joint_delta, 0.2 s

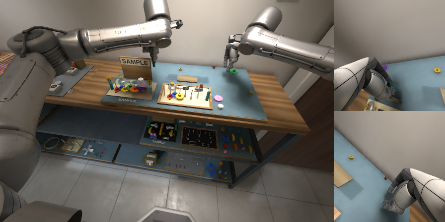R joints 80 53 -68 94 64 -68 52, 776 -176 956, -1 0 -100, 99 17 -1, 11, tips 15 31 134, 16 70 135, 7 47 80, -11 44 71. L joints 84 47 -68 99 56 -101 100, 738 176 987, 2 0 -100, -81 -58 -2, 0, tips 17 -38 133, 18 -62 135, 7 -48 70, -11 -45 62. Torso joints 598. Base. Camera 135 12 1296, 67 11 -74, 16 -99 0

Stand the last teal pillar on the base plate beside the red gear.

R493494503412521538419501t500500500i500500500m500500500r500500500 L494522518603522494493499t501490496i502510496m500500498r500499499 T501 B500500500
